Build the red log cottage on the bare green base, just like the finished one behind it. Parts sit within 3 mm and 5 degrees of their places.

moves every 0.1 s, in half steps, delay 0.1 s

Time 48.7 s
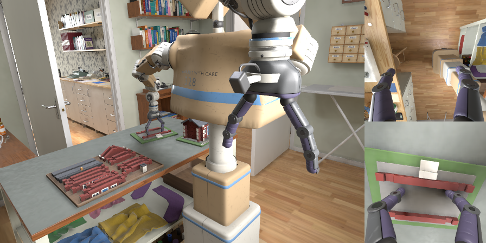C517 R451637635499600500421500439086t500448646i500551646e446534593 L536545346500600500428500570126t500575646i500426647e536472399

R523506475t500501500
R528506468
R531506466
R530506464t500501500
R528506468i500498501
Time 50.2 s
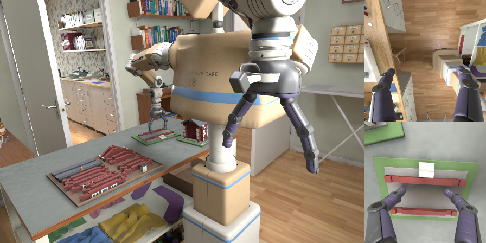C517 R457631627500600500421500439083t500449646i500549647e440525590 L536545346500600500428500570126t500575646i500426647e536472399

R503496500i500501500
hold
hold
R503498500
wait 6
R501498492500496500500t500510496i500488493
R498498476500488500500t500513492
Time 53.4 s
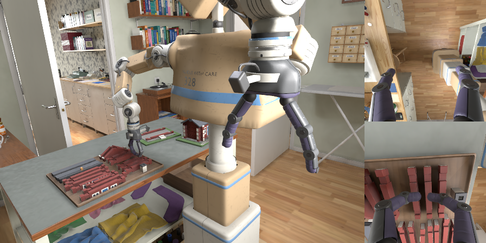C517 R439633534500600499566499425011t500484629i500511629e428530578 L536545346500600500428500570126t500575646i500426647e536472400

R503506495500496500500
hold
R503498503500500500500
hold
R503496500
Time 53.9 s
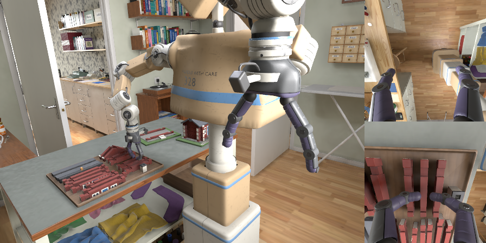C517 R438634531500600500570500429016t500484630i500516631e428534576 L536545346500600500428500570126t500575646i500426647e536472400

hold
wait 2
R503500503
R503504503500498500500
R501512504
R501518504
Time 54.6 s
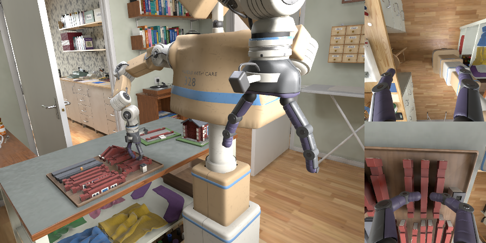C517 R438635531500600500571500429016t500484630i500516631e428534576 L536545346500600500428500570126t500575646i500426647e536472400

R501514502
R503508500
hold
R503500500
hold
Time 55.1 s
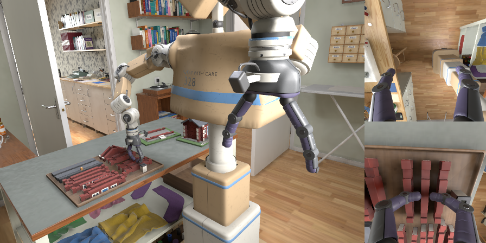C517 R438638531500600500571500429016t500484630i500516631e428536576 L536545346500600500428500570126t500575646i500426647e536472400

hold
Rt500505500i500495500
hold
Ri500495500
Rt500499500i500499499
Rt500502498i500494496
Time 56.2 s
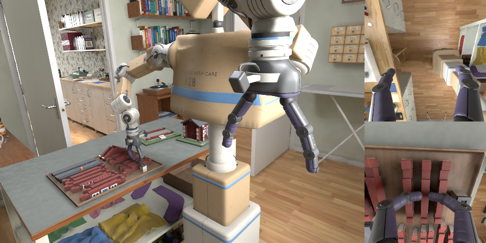C517 R438638531500600500571500429010t500486630i500513631e428536576 L536545346500600500428500570126t500575646i500426647e536472400

R504478502
R503458503
R502442509500504500500
R502442530500518500500
R504456557500532500500
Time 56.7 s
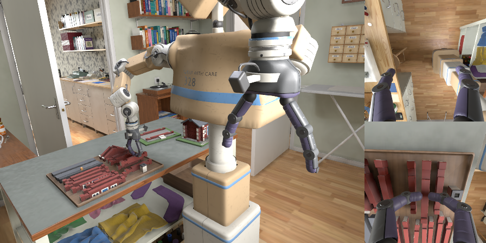C517 R438629533500600500569500428010t500486630i500513631e428530577 L536545346500600500428500570126t500575646i500426647e536472400

R505476587500548500500
R504490607500558500500
R501496617500564500500
R500496615500564500500
R498496619498566501500
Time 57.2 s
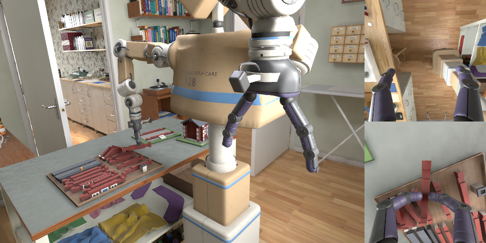C517 R439626558500600501528501404010t500486630i500513631e430506582 L536545347500600500428500570126t500575646i500426647e536472400

R500498618498564501500
R501500617498564501500
R501502617500564500500
R501502617500564500500
R503502615501564502500
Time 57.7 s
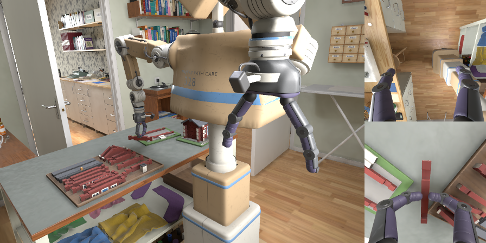C517 R438626589501600500470500405010t500486630i500513631e432500582 L536545346500600500428500570126t500575646i500426647e536472399

R504502617501564502500
R503504612501562502500
R501510598501554502500
R501516572501542502500
R503516544501526502500
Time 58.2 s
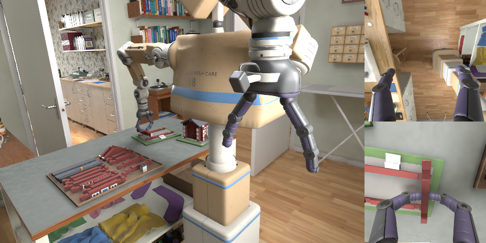C517 R438628617501600500425500433010t500486630i500513631e433510586 L536545347500600500428500570126t500575646i500426647e536472399

R501512517501510502500
hold
hold
hold
R504498502
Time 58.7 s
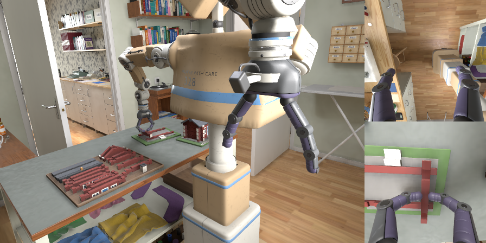C517 R438631621500600500420500440010t500486630i500513631e434517586 L536545346500600500428500570126t500575646i500426647e536472399

hold
hold
hold
R502500499
R503504500500502500500
R503510500
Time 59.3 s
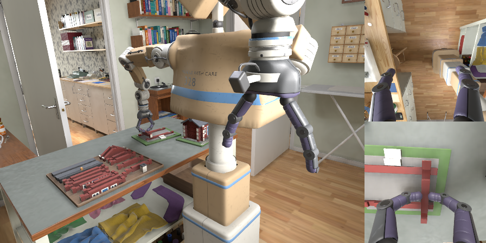C517 R438632621500600500420500440010t500486630i500513631e434517586 L536545346500600500428500570126t500575646i500426647e536472399

R504514499
R503514500
R503508500
hold
hold
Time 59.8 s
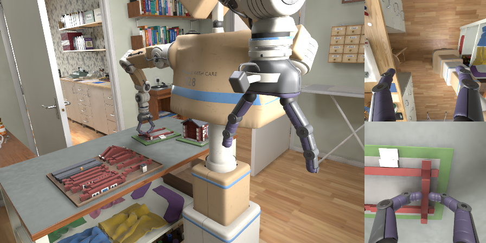C517 R438635621500600500420500440010t500486630i500513631e434520587 L536545346500600500428500570126t500575646i500426647e536472399

hold
R503500500t500505497i500493496
R503502500t500500499i500499500
Rt500498500i500502500
Rt500496500i500503500
hold
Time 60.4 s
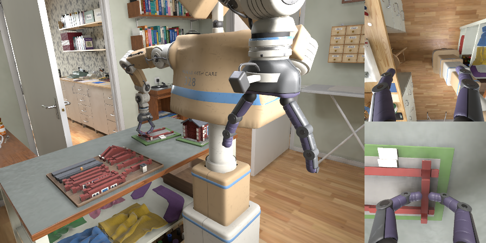C517 R438636621500600500420500440012t500486629i500514631e434521587 L536545346500600500428500570126t500575646i500426647e536472399

R503498500
Ri500501500
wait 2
R502490499t500498500i500503500
R502484493498496501500
R501478476498484501500i500502500
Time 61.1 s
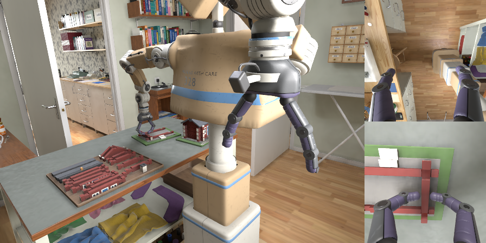C517 R438635621500600500420500440019t500482630i500517631e434521587 L536545346500600500428500570126t500575646i500426647e536472399

R498478452500472500500
R495484423500456500500
R496492402500442500500
R496498393499436498500
R495500392499436498500
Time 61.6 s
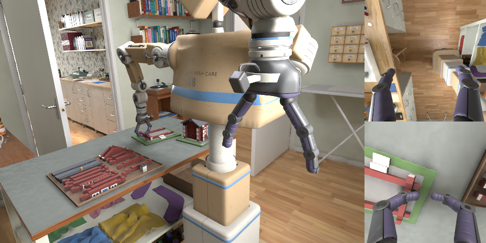C517 R437632603500600500446500416022t500481630i500519631e433509585 L536545346500600500428500570126t500575646i500426647e536472399

R495500392500436500500
R495500392500436500500
R494500393500436500500
R495500395500436500500
R496500393500436500500
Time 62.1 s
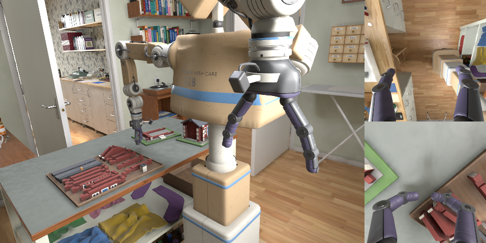C517 R435633575500600500502500400022t500481630i500519631e431506584 L536545346500600500428500570126t500575646i500426647e536472400

R495500392499436498500
R495500395500438500500
R494502393500438500500
R495504405500444500500
R497508422500452500500
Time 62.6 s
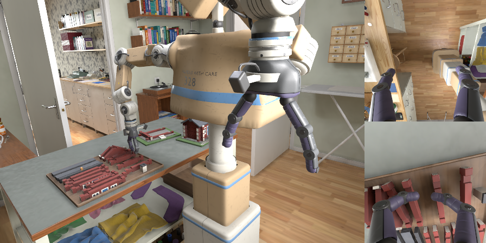C517 R433633546500600500556500417022t500481630i500519631e429517582 L536545346500600500428500570126t500575646i500426647e536472400

R501508452500470500500
R502508477500486500500
hold
hold
hold
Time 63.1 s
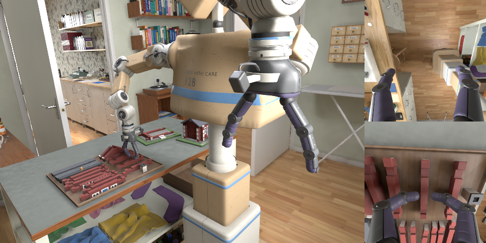C517 R432636537500600500571500430022t500481630i500519631e428528578 L536545346500600500428500570126t500575646i500426647e536472400

hold
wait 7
R503500500
R501504502501500502500
R503512503
R503518503
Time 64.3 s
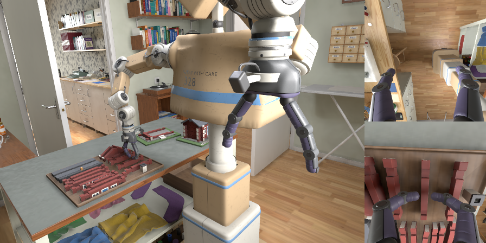C517 R432637538500600500571500429022t500481630i500519631e428528578 L536545346500600500428500570126t500575646i500426647e536472400

R501516502
R501508502
R503502500
hold
hold
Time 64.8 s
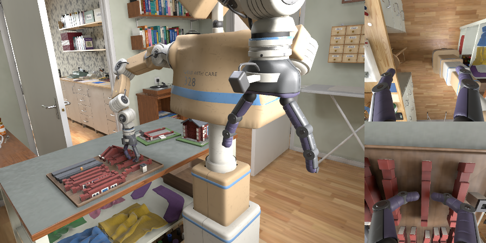C517 R432640538500600500571500429022t500481630i500519631e428530577 L536545346500600500428500570126t500575646i500426647e536472400

Rt500506501i500495500
hold
Rt500505500i500495500
Rt500499499i500499499
Rt500503497i500492496
Rt500508494i500485491
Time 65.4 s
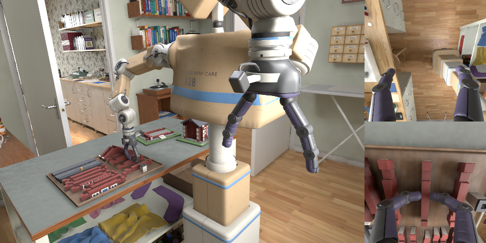C517 R432640538500600500571500429014t500484630i500515631e428531577 L536545346500600500428500570126t500575646i500426647e536472400

Rt500512493i500481488
Ri500483490
Rt500512493i500482489
hold
hold
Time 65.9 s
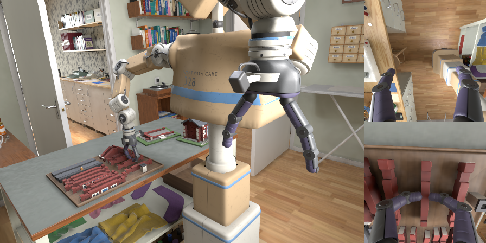C517 R432640538500600500571500429011t500486629i500513630e428531577 L536545346500600500428500570126t500575646i500426647e536472400

R503490500t500512494
R504480502
R506464510500504500500
R510454528500512500500
R521456556500526500500
R530464579500536500500
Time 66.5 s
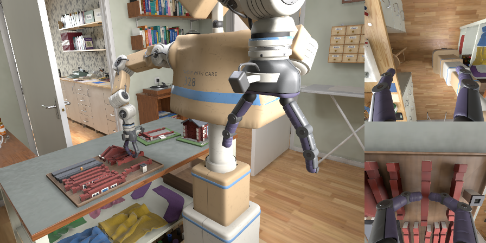C517 R433634540500600500568500427011t500486629i500513630e428524579 L536545346500600500428500570126t500575646i500426647e536472400

R536478593500542500500
R538486601500548500500e517438514
R538490604499550498500
R535490604497548500500
R536490605500548500500
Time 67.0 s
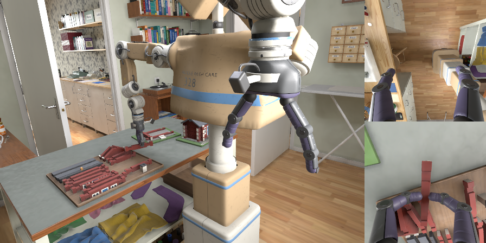C517 R441629564500600500535500406011t500486629i500513630e432506584 L536545346500600500428500570126t500575646i500426647e536472400

R535492604501548502500
R538494604501548502500
R538494601498548501500
R538492601498548501500
R537492603501548502500
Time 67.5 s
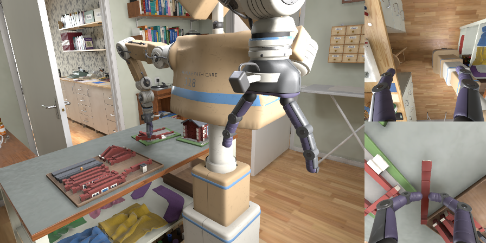C517 R450628591500600500492500400011t500486630i500513630e433505585 L536545346500600500428500570126t500575646i500426647e536472399

R538496604501548502500
R537498603501548502500
R535500601500548500500
R538502604500548500500e539584525
R537506600500548503500e561576532
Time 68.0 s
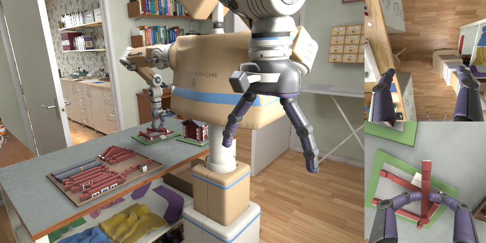C517 R459627619501600500451501413011t500486630i500513630e435520588 L536545346500600500428500570126t500575646i500426647e536472399

R538506601503548503500
R531514581501540504500
R524518563501530502500
R514518538503518503500
R504512517503508503500
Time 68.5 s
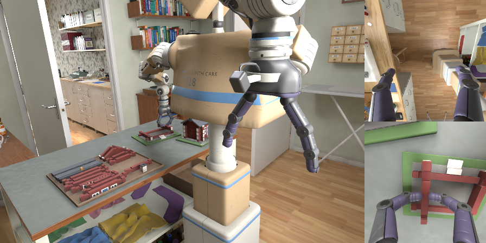C517 R468630641501600499423500437011t500486630i500513630e455535597 L537545347500600500428500570126t500575646i500426647e536472399

R500506506
hold
R500498500501500502500
hold
hold
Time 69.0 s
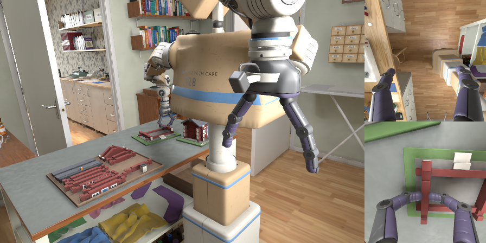C517 R468632643500600500420500440011t500486630i500513630e459537598 L536545346500600500428500570126t500575646i500426647e536472399

hold
hold
R502500499503500503500
R502504499504500505500
R502510499505500506500
R503514497505500503500
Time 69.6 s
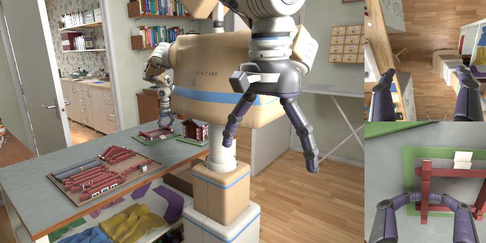C517 R468633643498600502420500440011t500486630i500513630e458537597 L536545346500600500428500570126t500575646i500426647e536472399

R503512497
R502508499501500502500
hold
hold
hold
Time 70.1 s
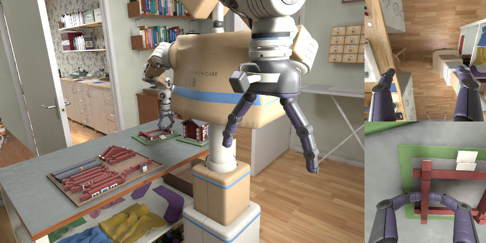C517 R468636643496600504420499440011t500486630i500513630e458539597 L536545346500600500428500570126t500575646i500426647e536472399

R503500500t500509495i500485492
R503502500t500503498i500495497
R503502500t500499500i500501500
Rt500497500i500503500
Rt500496500i500504500
hold
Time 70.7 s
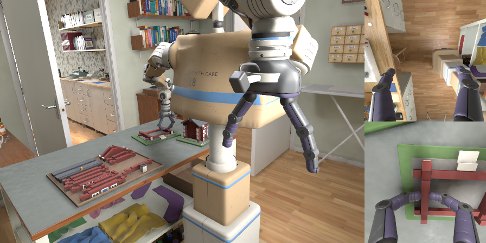C517 R468637643496600504420499440015t500484630i500515630e458539597 L536545346500600500428500570126t500575646i500426647e536472399

Rt500498500
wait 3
R502490499
R500482497
R493472485500494500500
R483466467500488500500
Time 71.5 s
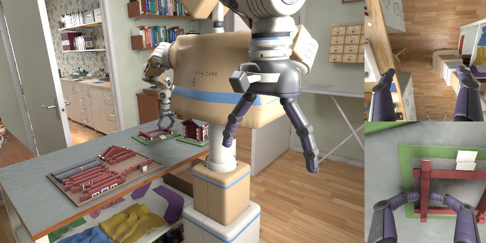C517 R468635643496600504420500440020t500482630i500518630e457538597 L536545346500600500428500570126t500575646i500426647e536472399

R465472443500478500500
R451484423499470498500
R447490412499466498500
R446492404497466497500
R446494404497464497500
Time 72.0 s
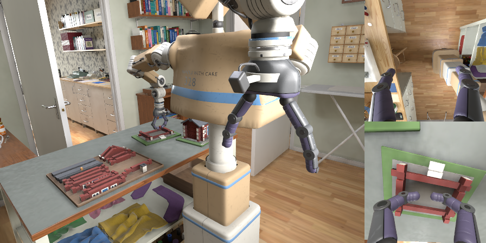C517 R458630628496600504435500424020t500482630i500518630e439526590 L536545346500600500428500570126t500575646i500426647e536472399

R446494404497464497500
R447494406499464498500
R444494406499464498500
R444494406499464498500
R444494406499464498500
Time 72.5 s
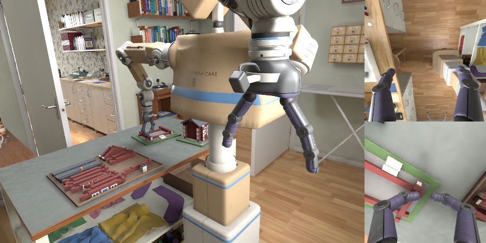C517 R443629603496600502462500408020t500482630i500518630e431508584 L536545346500600500428500570126t500575646i500426647e536472399

R446494407499464498500e502472496
R445494410499464498500e499484496
R443494407499464498500e496496495
R443494407500464497500
R446496407502466499500
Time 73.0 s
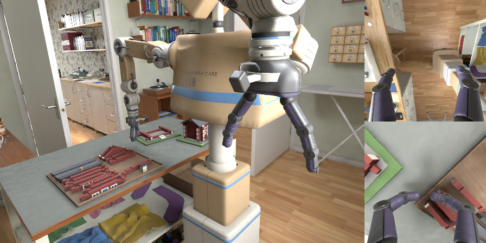C517 R427629578497600500494499400020t500482630i500518630e430502582 L536545346500600500428500570126t500575646i500426647e536472400

R446496407502466499500
R444496406502464499500
R447496409502464499500
R445500410500464500500
R445504410500466500500
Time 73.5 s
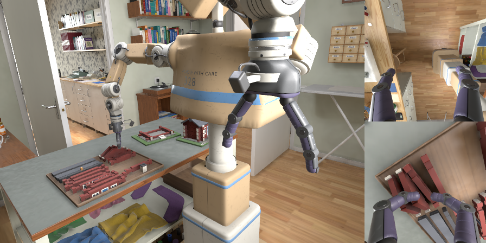C517 R412628553499600500527500404020t500482630i500518630e428512581 L536545346500600500428500570126t500575646i500426647e536472400

R443506407502464499500
R447506409502466499500
R446508404502464499500
R448508408503464500500
R453510416503468500500e470542402
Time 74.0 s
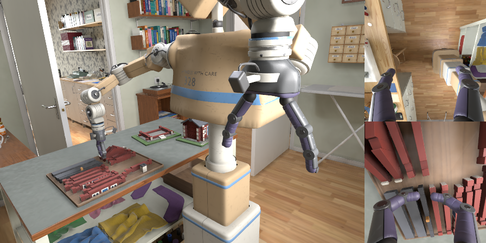C517 R396631529500600499555499417020t500482630i500518630e424537569 L536545346500600500428500570126t500575646i500426647e536472400

R462512433501474502500e472520414
R475508458501484502500
R489506481501492502500
hold
hold
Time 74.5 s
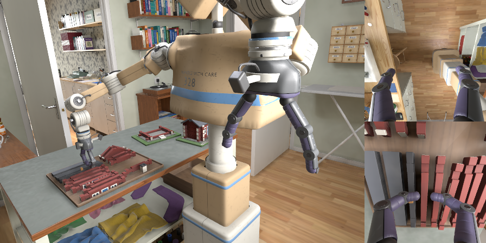C517 R387634514501600500571499429020t500482630i500518630e419543551 L536545346500600500428500570126t500575646i500426647e536472400

R504498502
hold
hold
R503496500
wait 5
Rt500502499i500498499
Rt500506497i500492496
Rt500503499i500497499
